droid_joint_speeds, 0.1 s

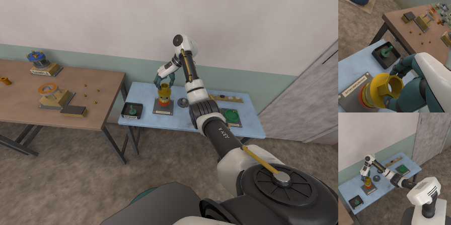R joints 59 24 68 57 -111 -68, 599 -325 173, 0 0 -100, 25 97 0, 38, tips 15 21 124, 24 75 125, 6 74 125, -10 42 56, -22 42 50. Torso joints 218. Base. Head -30 45. Camera 138 -45 655, 49 -35 -80, -49 -87 8

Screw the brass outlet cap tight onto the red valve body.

[-0.06, -0.01, -0.04, -0.02, 0.07, -0.07, 0.76, 0.000, 0.000, 0.000, 0.000, 0.000, 0.000, 0.000, 0.000, 0.000, 0.000, 0.000, 0.000, 0.000, 0.000, 0.000, 0.000, 0.000, 0.000, 0.00, 0.00, 0.00]
